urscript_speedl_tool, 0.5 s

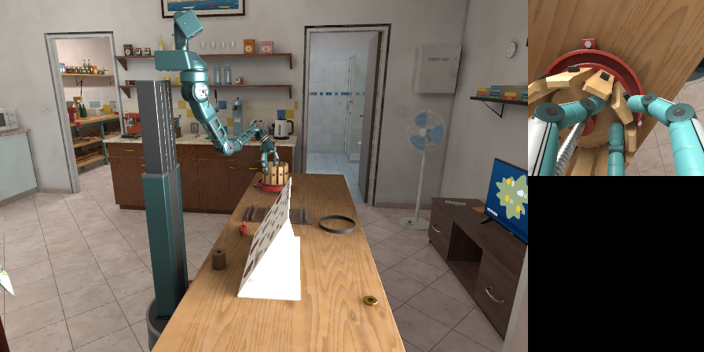R 27 493 1891, 6 99 -11, -98 8 17, 33, tips 0 -24 153, 21 12 152, -21 12 152. Base. Camera 635, 0 28 96, 100 0 0

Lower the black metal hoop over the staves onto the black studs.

speedl(in_tool([0.005, -0.004, -0.038, 0.00, 0.00, 0.00]), a=5)
rq_move(193)
set_thumb([0.000, -0.003, -0.001])
set_index([0.005, 0.001, 0.000])
set_middle([-0.003, 0.002, 0.001])
set_base([0.000, 0.000, 0.000])
